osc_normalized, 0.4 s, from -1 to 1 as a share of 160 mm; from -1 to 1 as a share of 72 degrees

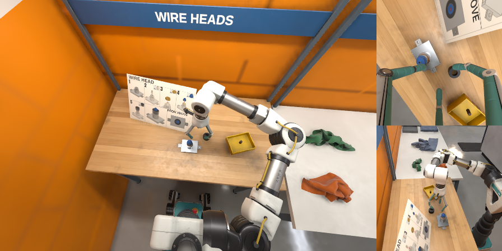R 486 -24 126, -1 0 -100, 55 -84 -1, 72, tips 0 -43 199, 37 21 199, -37 21 199. Base. Head 5 62. Camera 127 1 904, 46 4 -89, 9 -100 0

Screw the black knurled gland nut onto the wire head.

[0.165, -0.232, -0.314, 0.000, 0.000, 0.000, 0.17, 0.000, 0.000, 0.000, 0.000, 0.000, 0.000, 0.000, 0.000, 0.000, 0.000, 0.000, 0.000, 0.000, 0.000]
